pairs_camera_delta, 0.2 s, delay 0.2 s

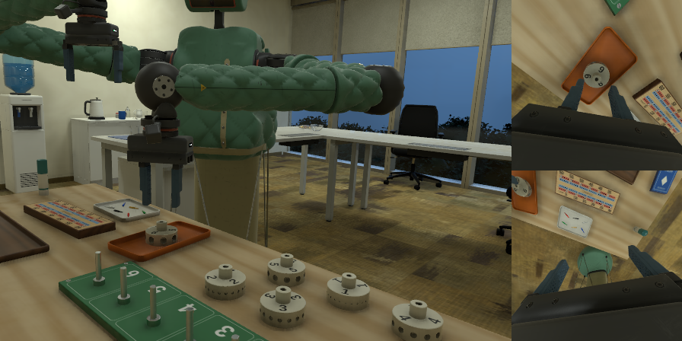R -385 -223 972, -4 98 18, -99 -6 14, 110. L -178 55 769, -4 98 18, -99 -6 14, 46. Camera 286, 4 -98 -18

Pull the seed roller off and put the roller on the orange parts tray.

R: rotation rx=+0.0 ry=+0.0 rz=+0.1 | L: position x=+1 y=-38 z=-7
